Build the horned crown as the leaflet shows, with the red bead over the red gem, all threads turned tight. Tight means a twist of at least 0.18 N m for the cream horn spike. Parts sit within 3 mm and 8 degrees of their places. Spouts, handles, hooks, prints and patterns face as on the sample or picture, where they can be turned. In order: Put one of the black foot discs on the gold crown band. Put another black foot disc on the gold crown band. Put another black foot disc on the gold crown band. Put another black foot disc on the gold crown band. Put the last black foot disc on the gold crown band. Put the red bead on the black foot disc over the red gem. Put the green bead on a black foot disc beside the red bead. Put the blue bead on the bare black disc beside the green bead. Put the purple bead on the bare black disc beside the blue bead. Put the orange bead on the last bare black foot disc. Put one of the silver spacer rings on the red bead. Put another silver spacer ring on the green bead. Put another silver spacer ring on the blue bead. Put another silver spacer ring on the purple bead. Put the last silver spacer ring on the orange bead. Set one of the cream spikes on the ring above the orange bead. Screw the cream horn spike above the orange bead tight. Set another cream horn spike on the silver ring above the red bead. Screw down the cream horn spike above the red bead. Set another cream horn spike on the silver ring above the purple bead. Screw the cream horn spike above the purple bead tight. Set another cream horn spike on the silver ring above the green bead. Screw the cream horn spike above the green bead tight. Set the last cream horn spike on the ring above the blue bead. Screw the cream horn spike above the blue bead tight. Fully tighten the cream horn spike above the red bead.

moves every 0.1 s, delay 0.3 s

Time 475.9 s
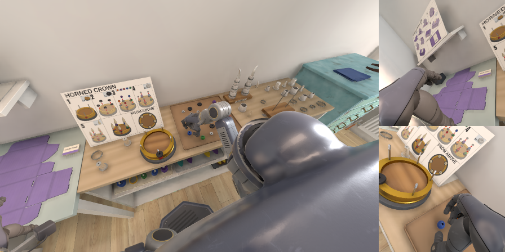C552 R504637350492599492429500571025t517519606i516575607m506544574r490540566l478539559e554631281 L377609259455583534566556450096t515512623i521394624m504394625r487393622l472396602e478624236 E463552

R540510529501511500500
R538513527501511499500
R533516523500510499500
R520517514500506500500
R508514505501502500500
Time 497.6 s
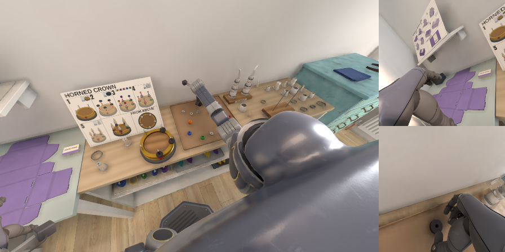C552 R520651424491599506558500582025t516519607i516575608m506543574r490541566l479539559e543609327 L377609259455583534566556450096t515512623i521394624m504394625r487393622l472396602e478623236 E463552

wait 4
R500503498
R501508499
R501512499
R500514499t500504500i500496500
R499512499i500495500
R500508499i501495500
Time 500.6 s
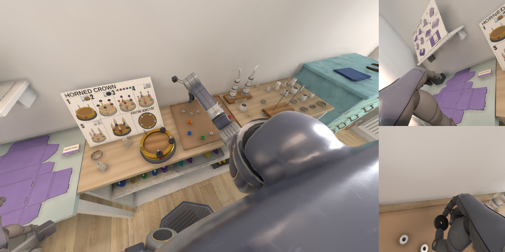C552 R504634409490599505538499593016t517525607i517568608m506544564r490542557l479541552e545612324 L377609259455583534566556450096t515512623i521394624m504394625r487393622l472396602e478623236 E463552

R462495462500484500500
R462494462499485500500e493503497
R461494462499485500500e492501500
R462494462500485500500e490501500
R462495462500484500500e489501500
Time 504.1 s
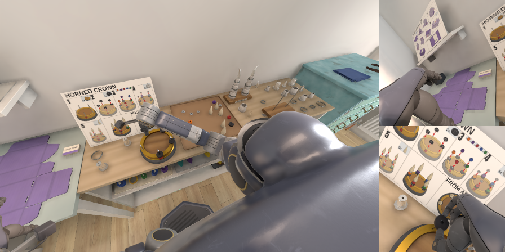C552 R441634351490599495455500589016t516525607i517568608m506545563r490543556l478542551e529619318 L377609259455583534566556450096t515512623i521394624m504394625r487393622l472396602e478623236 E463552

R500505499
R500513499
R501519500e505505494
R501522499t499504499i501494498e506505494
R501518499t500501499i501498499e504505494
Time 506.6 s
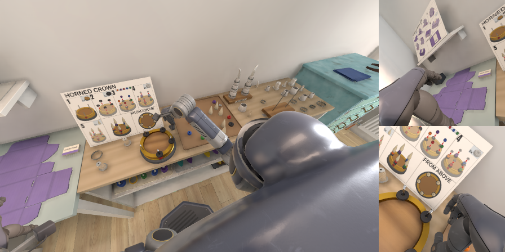C552 R475632358490599495447499585026t516518606i517575608m506544574r490540566l479539560e548626304 L377609259455583534566556450096t515512623i521394624m504394625r487393622l472396602e478624236 E463552

R552508511500496499500
R552508511500496500500e513499489
R551507511500496500500
R552507511500496499500
R552507511500496499500
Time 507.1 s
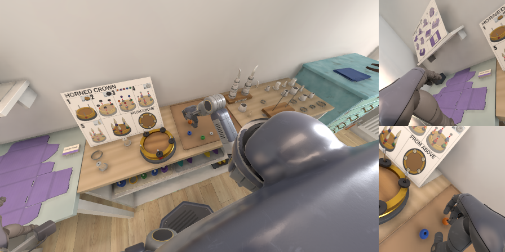C552 R503636364491599494442500581026t516518606i517575608m506544574r490540566l479539560e554629291 L377609259455583534566556450096t515512623i521394624m504394625r487393622l472396602e478624236 E463552

R552507511500496500500
R551507511500496500500
R551506511500496499500
R551506511500496499500e522487507
R551507511500497500500e522486507
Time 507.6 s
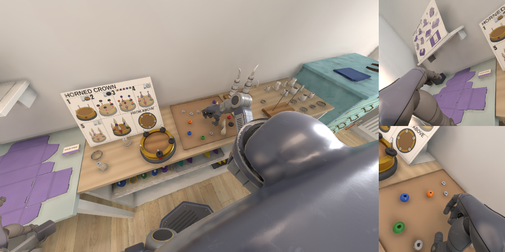C552 R532641370491599493436500577026t516518606i517575608m506544574r490540566l479539560e561627288 L377609259455583534566556450096t515512623i521394624m504394625r487393622l472396602e478624236 E463552

R548511510501497500500e518487508
R541514508501497500500e514488507
R526515505500498499500
R511514501500499499500
R502508499
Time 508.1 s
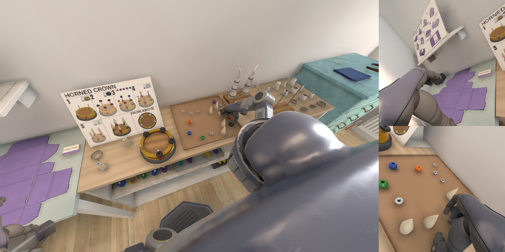C552 R560646376492599492431500572026t516518606i517575608m506544574r490540566l479539560e572620292 L377609259455583534565556450096t515512623i521394624m504394625r487393622l472396602e478624236 E463552

R500502499
hold
hold
hold
hold
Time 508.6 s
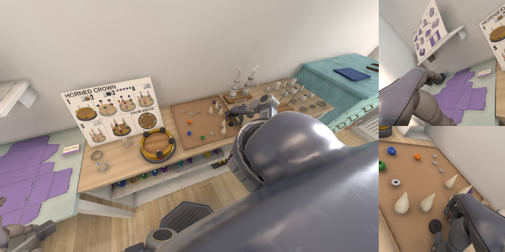C552 R567652377492599492429500570026t516518606i517575608m506544574r490540566l479539560e574619293 L377609259455583534566556450096t515512623i521394624m504394625r487393622l472396602e478624236 E463552

R499498498
hold
R499499499
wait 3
R500503498
R500508498
R500513498
R500515499t500504500i500496500
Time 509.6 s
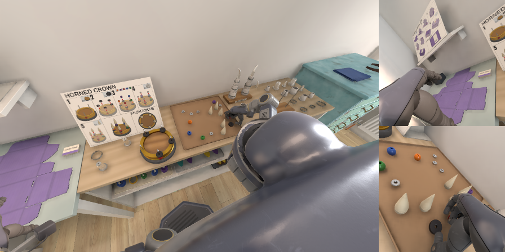C552 R567652377492599492429500570026t516518606i517575608m506544574r490540566l479539560e574619293 L377609259455583534566556450096t515512623i521394624m504394625r487393622l472396602e478624236 E463552

R500512499t500505500i500495500
R500508499i500495500
Ri500495500
R499500499i500495500
Rt501502500i501495500
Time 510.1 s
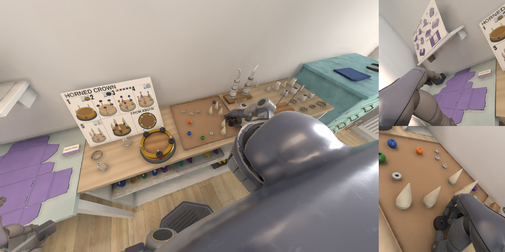C552 R567659377492599492429500570020t517522606i517571608m506544574r490540566l479539560e572620292 L377609259455583534566556450096t515512623i521394624m504394625r487393622l472396602e478624236 E463552

Rt500500499i500499499
Rt500503499i500498498m500500498r500500498l500500498
Rt500505498i501495497m500500497r500500497
R500498498m500500497l501500497
R500493498t500506499i501493498m500500497r500500497
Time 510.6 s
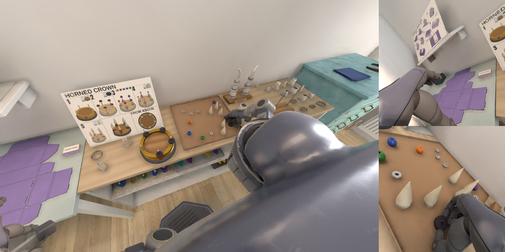C552 R567659377492599492429500571017t517523606i517567608m506544574r490540566l479539559e572621292 L377609259455583534566556450096t515512623i521394624m504394625r487393622l472396602e478624236 E463552

R500486499m500500497r500500497l501500498
R500472500m500500497r500500497l500500498
R498460498m500500497r500500497l500500498
R489455494e509493504
R479457490500499500500t500506497m500500497r500501497l500501498
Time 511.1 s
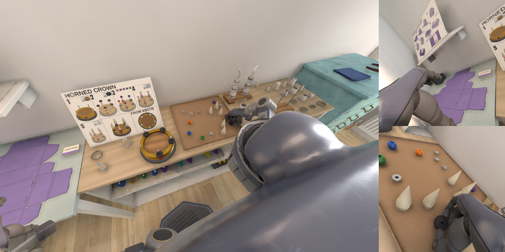C552 R567655377492599492429500571016t517524607i517567608m506544569r490540561l479539556e572620292 L377609259455583534566556450096t515512623i521394624m504394625r487393622l472396602e478623236 E463552

R465471484500497500500
R455485480500496500500m500500497l500501498
R450493479499496501500m500501498r499501499
R449495479500496501500e485511493
R450496478500496500500
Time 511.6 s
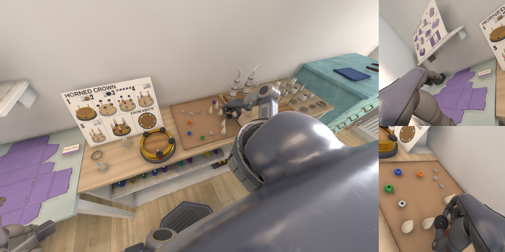C552 R555635372493599493427500569016t517525607i517567608m506544565r490541558l479540553e574619293 L377609259455583534566556450096t515512623i521394624m504394625r487393622l472396602e478624236 E463552

R450496478500496500500r500501499l500501499
R449496478500495501500
R450495478500496501500
R450495478500496500500
R450496478500496500500e491502504
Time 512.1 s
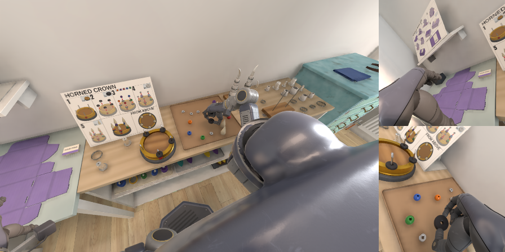C552 R527633362493599492422500563016t517525607i517567608m506545563r490542556l478541551e565625290 L377609259455583534566556450096t515512623i521394624m504394625r487393622l472396602e478624236 E463552

R450496479500496500500
R450495479500496500500
R450495478500496501500
R450496478500496501500
R450496478500496500500
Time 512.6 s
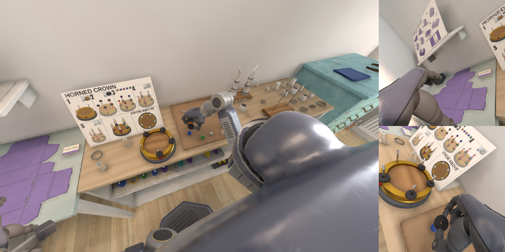C552 R499631351494599491418500557016t517525607i517567608m506545563r490542556l478542551e558628291 L377609259455583534566556450096t515512623i521394624m504394625r487393622l472396602e478624236 E463552

R450495479500496500500
R450495479500496501500e485491528
R450496479500496501500e482489529
R451496478500496501500
R452496478500496501500
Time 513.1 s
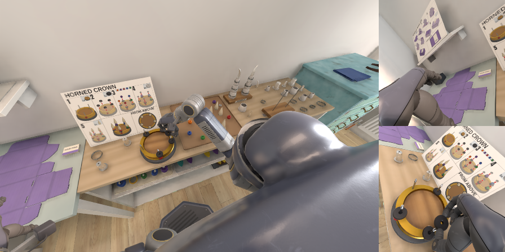C552 R471629340495599490413501550016t517525607i517567608m506545563r490542556l478542551e551626302 L377609259455583534566556450096t515512623i521394624m504394625r487393622l472396602e478624236 E463552

R457498481500497500500
R464501485501497500500
R477506490
R489509494
R497506497500500501500
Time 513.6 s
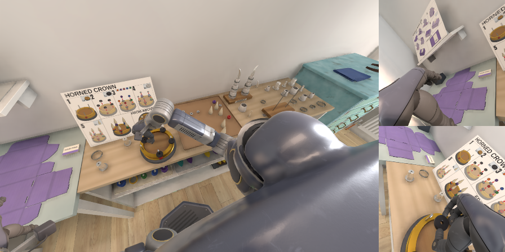C552 R446628330496599490410501544016t517525607i517567608m506545563r490542556l478542551e538620317 L377609259455583534566556450096t515512623i521394624m504394625r487393622l472396602e478624236 E463552

hold
hold
hold
R500500499
hold
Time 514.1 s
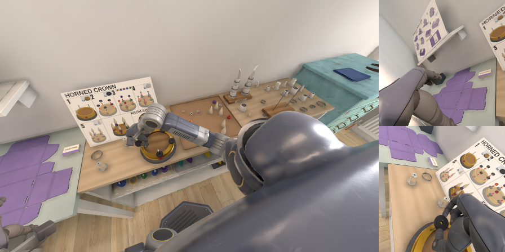C552 R441630328495599490410500543016t517525607i517567608m506545563r490542556l478542551e534619317 L377609259455583534566556450096t515512623i521394624m504394625r487393622l472396602e478623236 E463552

hold
R501502499
R501504499
R501504499
R500504499
R500504499
R500504500
R501504500
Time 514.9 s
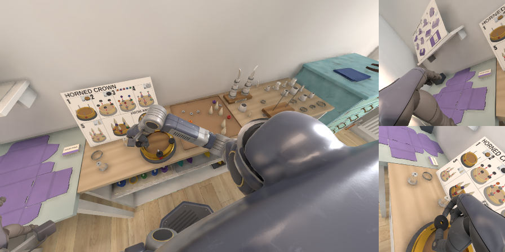C552 R441632328495599490410500543016t517525607i517567608m506545563r490542556l478542551e534620316 L377609259455583534566556450096t515512623i521394624m504394625r487393622l472396602e478624236 E463552

R500504499
hold
hold
hold
R500506499e503500499
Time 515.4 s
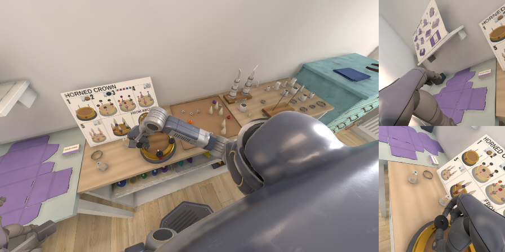C552 R441634328495599490410500543017t517525607i517567608m506545563r490542556l478542551e535621315 L377609259455583534566556450096t515512623i521394624m504394625r487393622l472396602e478624236 E463552

R500513499e505503495
R500519499e505507490
R500522499t500504498i501495498e505508488
R500518499t500501499i500498499
R500512499t500499500i500501500
